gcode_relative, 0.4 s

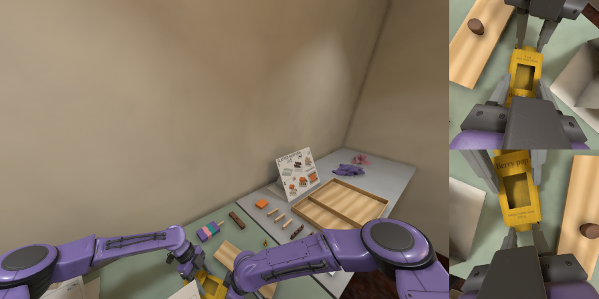R 425 -5 898, 10 25 -96, 93 -36 0, 35. L 462 86 911, -21 -54 -82, -93 37 0, 55. Base. Camera 141 3 1586, 92 3 -39, 4 -100 0

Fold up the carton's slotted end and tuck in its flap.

T1 G91 G1 X-6.3 Y-18.7 Z7.7 A-8.0 B3.2 C-0.3 S34.6
